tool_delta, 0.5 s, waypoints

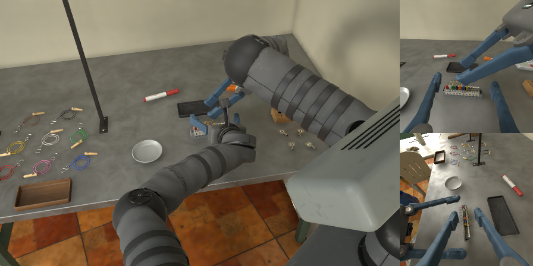R 10 746 857, -70 71 -12, -17 0 99, 42. L 17 771 831, -22 42 88, 97 15 17, 124. Camera 1705, -3 71 71, 100 4 0

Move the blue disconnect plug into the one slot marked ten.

R480488531500500500468 L462499526499500501500
